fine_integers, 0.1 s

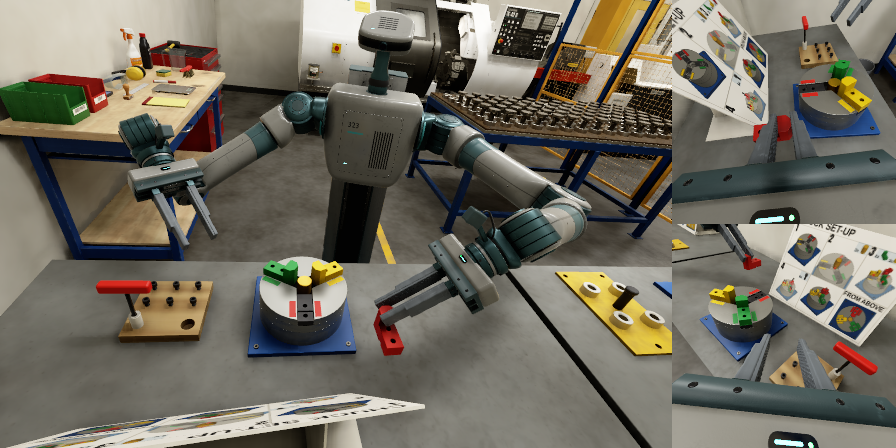R 657 -326 157, 54 65 -54, 77 -64 0, 46. L 763 49 149, 24 -77 -60, -96 -29 -1, 21. Base. Camera 1147 -49 567, -83 -2 -56, -10 99 12
65692,-32634,15716,-22195,-10347,-12095,4639,76299,4927,14938,19356,-14428,9811,2148,0,0,0

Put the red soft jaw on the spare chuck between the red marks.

65685,-32634,15717,-22199,-10352,-12098,4639,73801,-1081,17102,18853,-14506,9785,41,3,2,3
